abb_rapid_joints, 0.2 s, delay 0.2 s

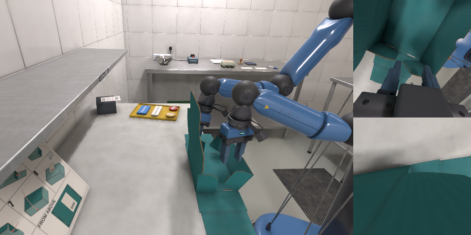R joints -9 30 70 -1 -91 10, 636 -134 938, 15 0 -99, -2 -100 -1, 0. L joints -17 25 85 0 -108 -59, 562 69 977, 3 -1 -100, -97 -25 -3, 45. Torso joints 777. Base. Camera 808 613 1387, -10 -90 -43, -99 10 3
T_ROB_R: MoveAbsJ [-8.8,29.5,69.6,-1.1,-90.6,9.8], vmax, fine, tool0;
T_ROB_R: g_MoveTo 0.0;
T_ROB_L: MoveAbsJ [-16.9,24.9,84.6,0.1,-107.6,-58.9], vmax, fine, tool0;
T_ROB_L: g_MoveTo 44.7;
Set_torso [777.2];
Set_base [0.0,0.0,0.0];

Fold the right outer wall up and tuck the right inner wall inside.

T_ROB_R: MoveAbsJ [-8.8,29.9,67.5,-1.2,-89.0,9.8], vmax, fine, tool0;
T_ROB_R: g_MoveTo 1.5;
T_ROB_L: MoveAbsJ [-14.6,24.0,84.7,0.2,-108.7,-76.7], vmax, fine, tool0;
Set_base [-0.1,0.0,0.0];
